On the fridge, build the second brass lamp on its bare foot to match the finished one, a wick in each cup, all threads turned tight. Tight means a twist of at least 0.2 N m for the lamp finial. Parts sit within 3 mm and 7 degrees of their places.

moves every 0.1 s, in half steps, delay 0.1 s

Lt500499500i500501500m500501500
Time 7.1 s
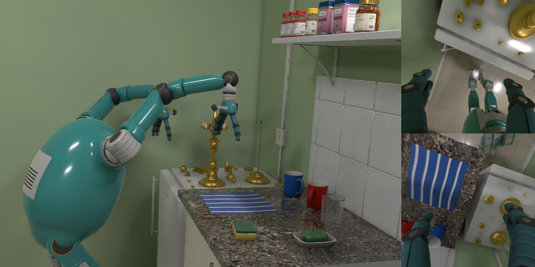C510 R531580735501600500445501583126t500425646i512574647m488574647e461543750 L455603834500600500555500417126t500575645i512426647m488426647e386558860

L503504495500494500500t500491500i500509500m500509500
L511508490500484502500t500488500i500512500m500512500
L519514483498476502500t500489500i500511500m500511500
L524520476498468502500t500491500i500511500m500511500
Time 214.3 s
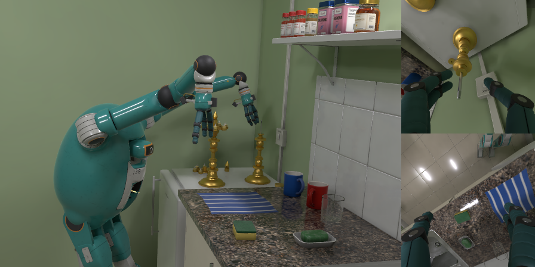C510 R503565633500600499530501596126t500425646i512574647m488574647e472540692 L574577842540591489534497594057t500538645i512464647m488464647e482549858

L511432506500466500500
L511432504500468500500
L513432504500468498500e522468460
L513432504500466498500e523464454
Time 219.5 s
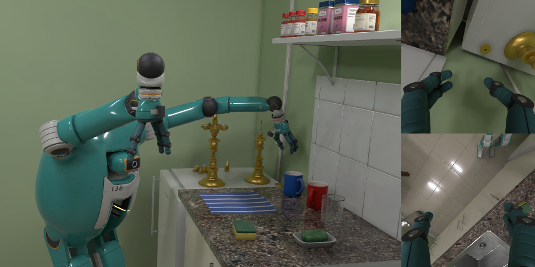C510 R467565557500600499554501584126t500425646i512574647m488574647e452540622 L608607783535590526442499582058t500538646i512463647m488463647e513559774

L514588548502466498500
L499590543502464498500
L486592539502466498500
L480590538502466498500
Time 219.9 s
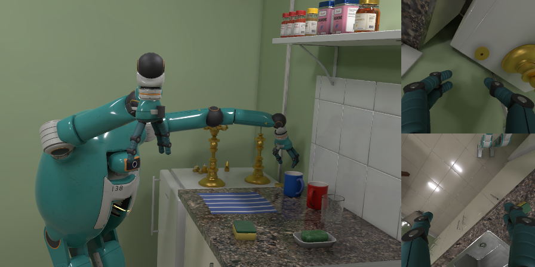C510 R467565557500600499554501584126t500425646i512574647m488574647e452540622 L608627793529589536423499564058t500538646i512463647m488463647e517569769

L477588534502466500500
L480572526500472500500
L485552519500480500500
L492526511502488500500
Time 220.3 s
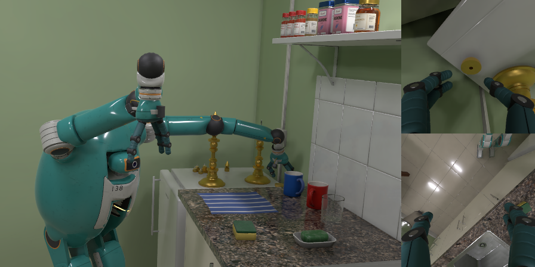C510 R467565557500600499554501584126t500425646i512574647m488574647e452540622 L604643800521589541411500546058t500538646i512463647m488463647e518578768

hold
L500498500500500500500
R500500500
L500504500
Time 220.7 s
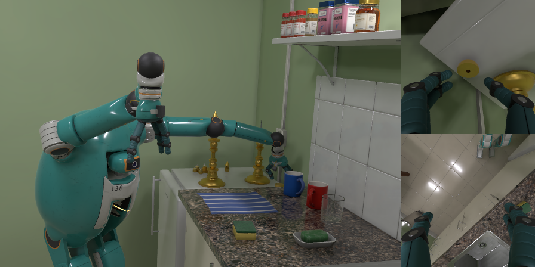C510 R467565557500600499554501584126t500425646i512574647m488574647e452540622 L603644800520588542410499544058t500538646i512463647m488463647e518579767

L500524500
L500544500
L502542500
L502528500
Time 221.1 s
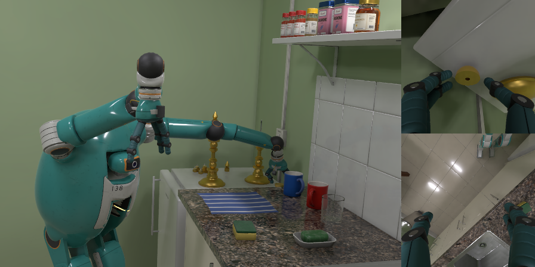C510 R467565557500600499554501584126t500425646i512574647m488574647e452540622 L603651800520588542410499545058t500538646i512463647m488463647e519584764

hold
hold
L500500500t500496500i500504500m500504500
Lt500495500i500505500m500505500
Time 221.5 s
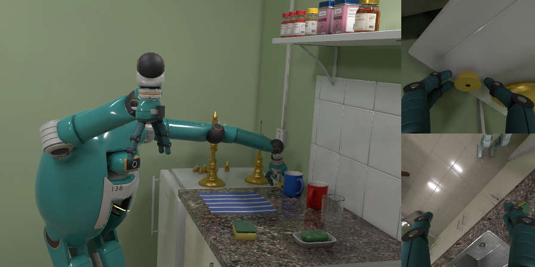C510 R467565557500600499554501584126t500425646i512574647m488574647e452540622 L603652800520588542410499545057t500538646i512463647m488464647e519586763

Lt500495500i500505500m500505500
Lt500495500i500505500m500505500
Lt500495500i500505500m500505500
Lt500495500i500505500m500505500
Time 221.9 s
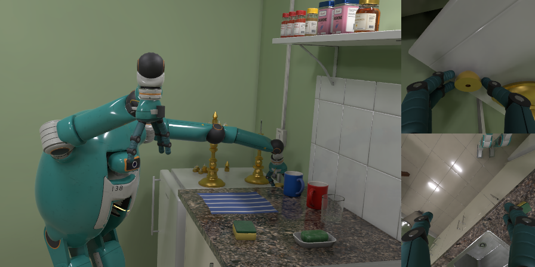C510 R467565557500600499554501584126t500425646i512574647m488574647e452540622 L603652800520588542410499545045t500532646i512469647m488470647e519586763

Lt500499500i500505500m500505500
Li500505500m500500499
Lt500501500i500505500
Li500505500
Lt500496499i500502499m500503500
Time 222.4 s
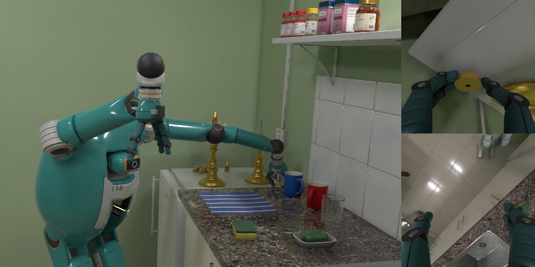C510 R467565557500600499554501584126t500425646i512574647m488574647e452540622 L603652800520588542410499545043t500532646i512475647m488470646e519586763

Lt500491498i500504499m500506500
Lt500487497i500507498m500509499
Li500508498
Lt500488497i500509498m500509498
L500500500
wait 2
L503474495500502500500
L506444489500506500500
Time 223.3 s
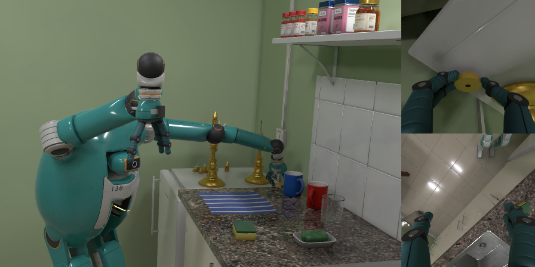C510 R467565557500600499554501584126t500425646i512574647m488574647e452540622 L604651800520589542411499545039t500530645i512475647m488471646e519584764

L513418478500510498500
L519408465500516498500e499440504
L522406458502520500500e501444492
L523408454502520500500e502454488
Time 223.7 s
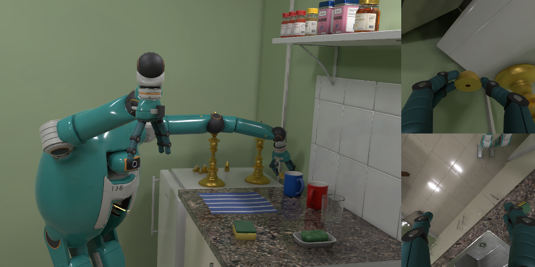C510 R467565557500600499554501584126t500425646i512574647m488574647e452540623 L608632793526588540416500555039t500530645i512475647m488471646e518572766

L516410449500520500500e499454494
L507410444500520500500
L494412440500518500500
L482420436500518500500
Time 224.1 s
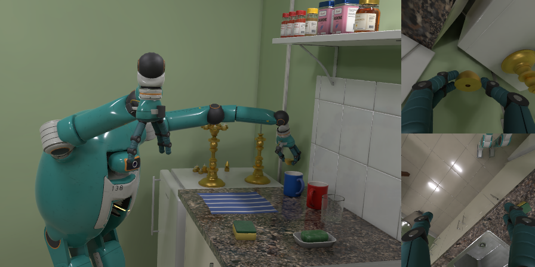C510 R467565557500600499554501584126t500425646i512574647m488574647e452540622 L609612780531588535425500567039t500530645i512475647m488471646e517561766

L473426433500516500500
L466428430500514500500
L464428429500514500500
L466428428498514502500
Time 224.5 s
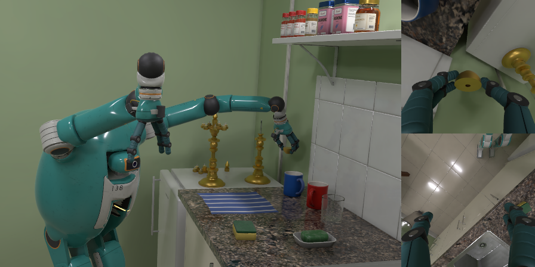C510 R467565557500600499554501584126t500425646i512574647m488574647e452540622 L602597765535588532434500575039t500530645i512475647m488471646e512552772

L470430428498514502500
L476430425500516500500
L482428426500518500500
L488426425500522502500
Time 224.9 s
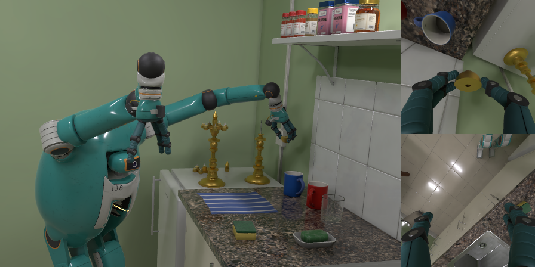C510 R467565557500600499554501584126t500425646i512574647m488574647e452540622 L597581749539588526444500583039t500530645i512475647m488471646e511547769

L493428422500522502500
L496432424500522500500
L496444440500518500500e503472459
L497458458500512500500
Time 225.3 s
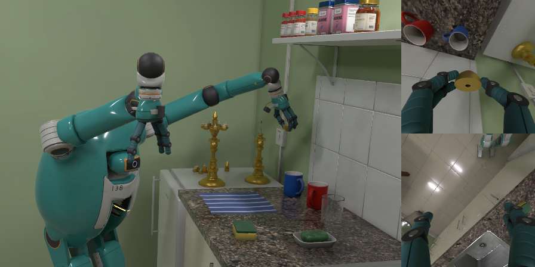C510 R467565557500600499554501584126t500425646i512574647m488574647e452540622 L596567733542589520457499590039t500530645i512475647m488471646e513541759

L498478478500506500500
hold
hold
hold
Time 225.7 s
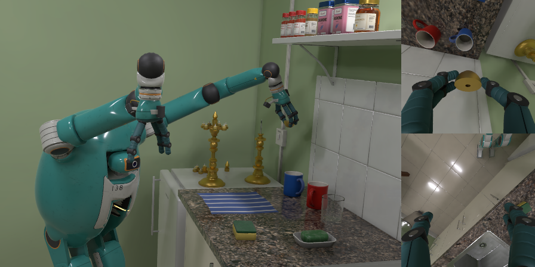C510 R467565557500600499554501584126t500425646i512574647m488574647e452540622 L596564730542589519460499592039t500530645i512475647m488471646e513540757

hold
hold
B499502501
B498505504
B496511509
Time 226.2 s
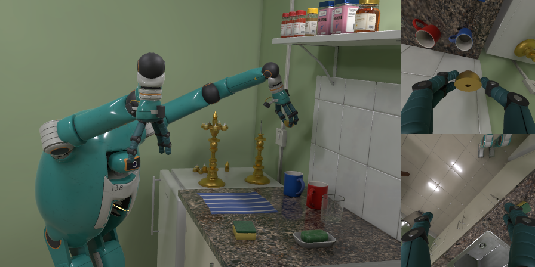C510 R467565558500600499553501585126t500425646i512574647m488574647e453540624 L596564732542589520459499591039t500530645i512475647m488471646e513540758

B493516513
B490521517
B488526520
B487529523
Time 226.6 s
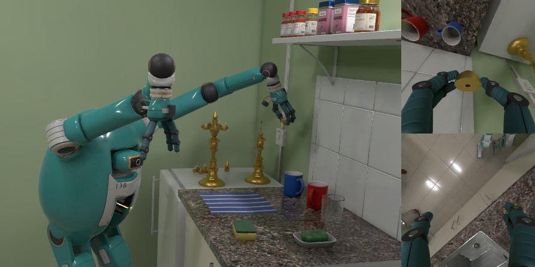C510 R475565571500600499549501587126t500425646i512574647m488574647e457540636 L595564751541589522455499589039t500530645i512475647m488471646e510540774

B486532525
B485534527
Lm500510498 B484535528
B484534528
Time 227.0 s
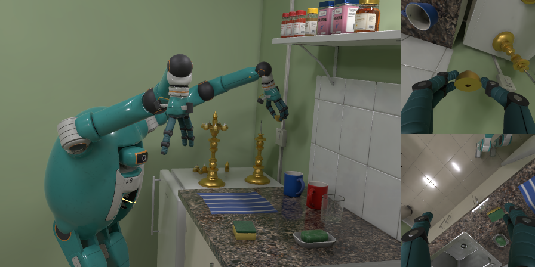C510 R487565594500600499542501591126t500425646i512574647m488574647e464540657 L592564783539589525448499585039t500530645i512475647m488471646e505540798

B485534527
B486532526
B487530524
B488526521
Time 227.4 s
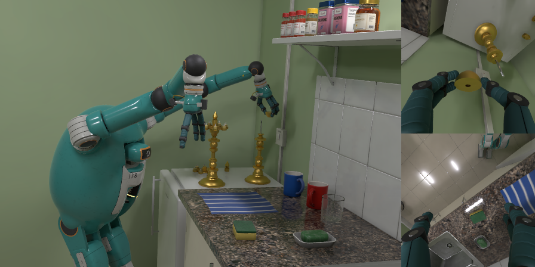C510 R497565617500600499534501594126t500425646i512574647m488574647e468540678 L586564814537589528441499581039t500530645i512475647m488472646e499540822

B490522518
B492518514
B494513510
B497507506
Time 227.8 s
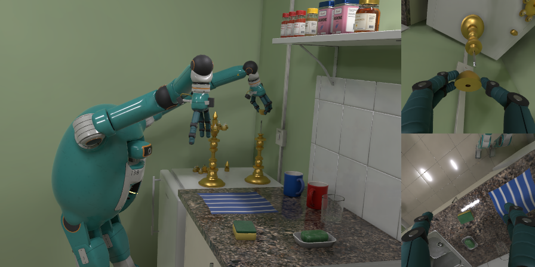C510 R501565631500600499530501595126t500425646i512574647m488574647e470540689 L581564831536589529437500578039t500530645i512475647m488472646e494540835

hold
hold
hold
hold
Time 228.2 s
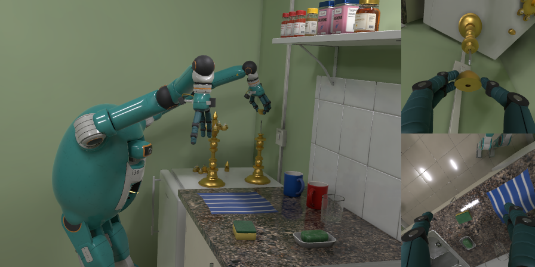C510 R502565631500600499530501595126t500425646i512574647m488574647e470540690 L581564832536589530437499578039t500530645i512475647m488472646e494540836

hold
hold
hold
hold
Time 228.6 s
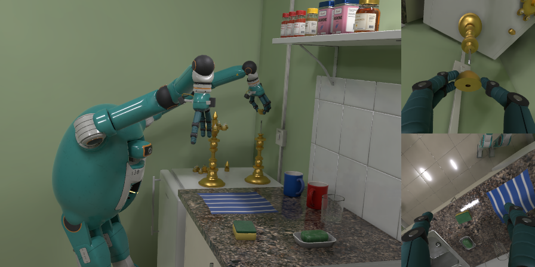C510 R502565631500600499530501595126t500425646i512574647m488574647e470540690 L581564832536589530437499578039t500530645i512475647m488472646e493540836

L498510500
L499522504
L499528504
L500526502
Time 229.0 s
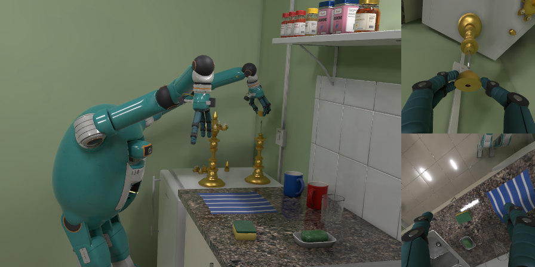C510 R502565631500600499530501595126t500425646i512574647m488574647e470540690 L580569833536589530437499578039t500530645i512475647m488472646e493542838

L500524500
L498522500
L498522500
L500524500
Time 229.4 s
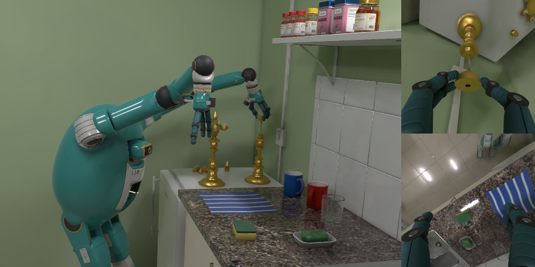C510 R502565631500600499530501595126t500425646i512574647m488574647e470540690 L580574833536589530437499578039t500530645i512475647m488472646e492544840

L500532500
L500538500
L500546498
L498546498
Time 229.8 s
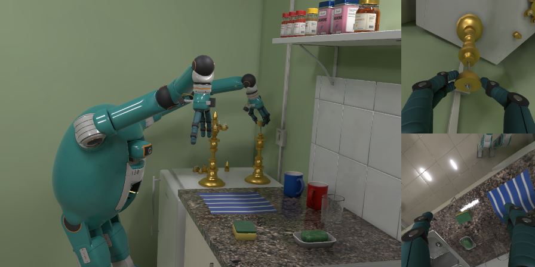C510 R502565631500600499530501595126t500425646i512574647m488574647e470540690 L580583833536589530437499578039t500530645i512475647m488472646e492547843

L498536500
L500524500t500492499i500506499m500508498
L500514498t500497500i500502500m500503500
L500506500t500501500i500499500m500499500
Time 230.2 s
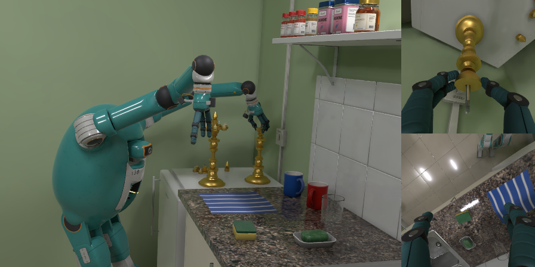C510 R502565631500600499530501595126t500425646i512574647m488574647e470540690 L580589833536589529437499578040t500531646i512475647m488472647e492549845

L500500500t500502500i500498500m500498500
Lt500503500i500497500m500497500
Lt500504500i500496500m500496500
Lt500508500i500489500m500492500
Lt500505500m500494500
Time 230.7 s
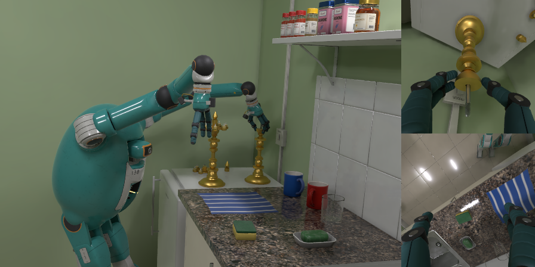C510 R502565631500600499530501595126t500425646i512574647m488574647e470540690 L580589833536589529437499578048t500534646i512471647m488468647e492549845

hold
hold
L480490487
L458478480500502500500
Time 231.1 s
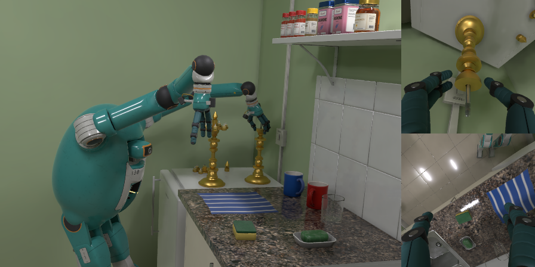C510 R502565631500600499530501595126t500425646i512574647m488574647e470540690 L580589832536589529437499578058t500538646i512463647m488463647e491549846

L439470502498506502500
L428474530497508505500t500495500i500505500m500504500
L430486558497510505500t500492500i500507500m500507500
L439504573497510505500t500490498i500507499m500507499
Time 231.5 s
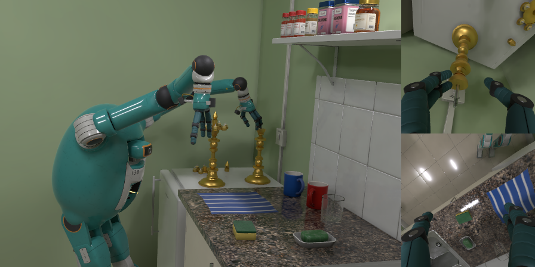C510 R502565631500600499530501595126t500425646i512574647m488574647e470540690 L566584835536590526441500581055t500537646i512464647m488464647e480548856

L447530571495506507500t500497500i500503500m500503500
L449550561495502507500t500495500i500506500m500505500
L453568550495500507500i500505500
L456578542495496507500t500496499i500503499m500503499
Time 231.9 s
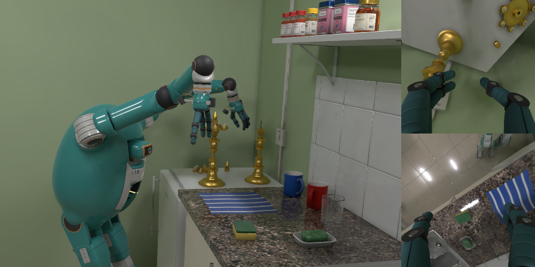C510 R502565631500600499530501595126t500425646i512574647m488574647e470540690 L554592850533592522444500583042t500529646i512471647m488470647e466551866

L457580537495494507500t500483495i500513497m500513497
L457580533495496507500t500499500i500501500m500502500
L452580532497498505500t500503501
L446576531498498502500e450510518
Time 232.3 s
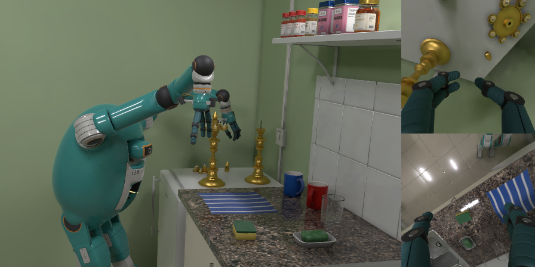C510 R502565631500600499530501595126t500425646i512574647m488574647e470540690 L544610858528594520442500581026t500520644i512478646m488478645e456553871

L440572528498500502500e444514519
L435570525498504502500e442508515
L431566523500506500500m500499500e437502512
L427564524500506500500e435502509
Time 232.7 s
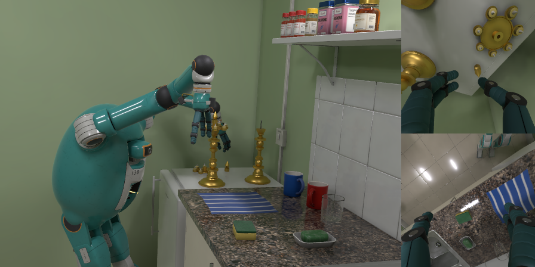C510 R502565631500600499530501595126t500425646i512574647m488574647e470540690 L531626864527594519443499582035t500527645i512474647m488475646e444555875

L426562520500506498500e434502507
L428562520500508498500e439500502
L442548515500506498500e451500500
L457536511500504500500
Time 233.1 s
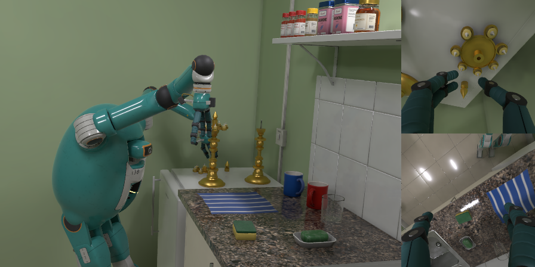C510 R502565631500600499530501595126t500425646i512574647m488574647e470540690 L515639869529594518447500585036t500527645i512474647m488474646e431555876

L481518505
L494506503
hold
hold
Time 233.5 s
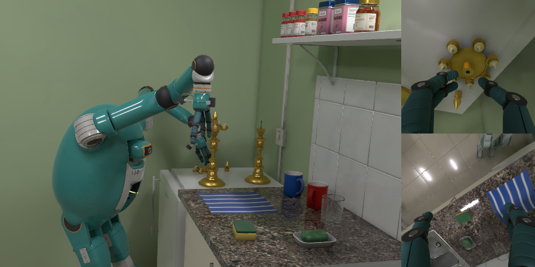C510 R502565631500600499530501595126t500425646i512574647m488574647e470540690 L511642870529594517448500586036t500527645i512474647m488474646e429555875

hold
L500524500
L500548500
L500544502
L500526500
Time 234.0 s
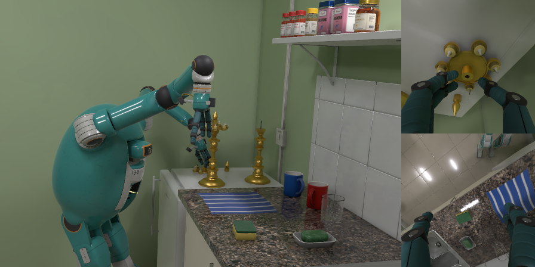C510 R502565631500600499530501595126t500425646i512574647m488574647e470540690 L511649870529594517448500586036t500527645i512474647m488474646e433555876

L500512498
hold
hold
Lt500496500i500504500m500504500
